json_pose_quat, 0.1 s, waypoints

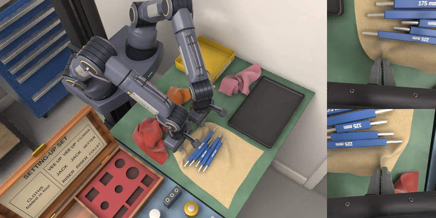R 536 -177 48, 0 1 -100, 0 -100 -1, 2. L 541 -38 45, 1 -1 -100, 0 -100 1, 2. Camera 889 -548 1091, -41 38 -83, 78 62 -10
{"right": {"position": [0.536, -0.177, 0.048], "rotation": [0.003, -1.000, -0.002, 0.002], "gripper": 0.002}, "left": {"position": [0.541, -0.038, 0.045], "rotation": [0.003, 1.000, 0.000, 0.003], "gripper": 0.002}}

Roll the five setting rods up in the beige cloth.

{"right": {"position": [0.544, -0.178, 0.054], "rotation": [0.000, -1.000, 0.002, 0.000], "gripper": 0.000}, "left": {"position": [0.548, -0.037, 0.049], "rotation": [0.001, 1.000, 0.000, 0.001], "gripper": 0.000}}
